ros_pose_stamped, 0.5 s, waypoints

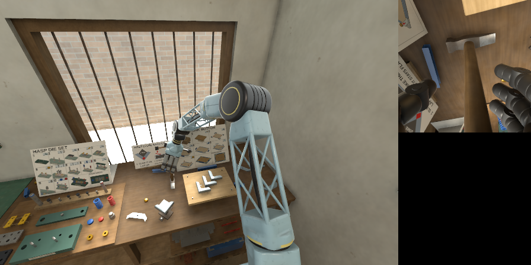R 756 221 164, 1 33 -94, -97 24 8, 82, tips 0 -54 176, 30 51 178, 0 52 178, -30 51 178. Base. Head -12 33. Camera 27 185 870, 82 -18 -55, -21 -98 0
pose: {position: {x: 0.7560, y: 0.2212, z: 0.1642}, orientation: {x: -0.604, y: 0.779, z: 0.132, w: 0.107}}
gripper: {position: 0.0825}
thumb: {thumb_x: 0.0000, thumb_y: -0.0537, thumb_z: 0.1759}
index: {index_x: 0.0303, index_y: 0.0510, index_z: 0.1782}
middle: {middle_x: 0.0000, middle_y: 0.0521, middle_z: 0.1780}
ring: {ring_x: -0.0303, ring_y: 0.0514, ring_z: 0.1784}
base: {forward: 0.0000, left: 0.0000, turn_left: 0.000}
head: {pan: -0.212, tilt: 0.584}

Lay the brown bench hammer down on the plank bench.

pose: {position: {x: 0.7468, y: 0.2196, z: 0.1866}, orientation: {x: -0.648, y: 0.756, z: 0.076, w: 0.059}}
gripper: {position: 0.0659}
thumb: {thumb_x: 0.0000, thumb_y: -0.0448, thumb_z: 0.1759}
index: {index_x: 0.0303, index_y: 0.0416, index_z: 0.1783}
middle: {middle_x: 0.0000, middle_y: 0.0428, middle_z: 0.1780}
ring: {ring_x: -0.0303, ring_y: 0.0524, ring_z: 0.1784}
base: {forward: 0.0001, left: 0.0000, turn_left: 0.000}
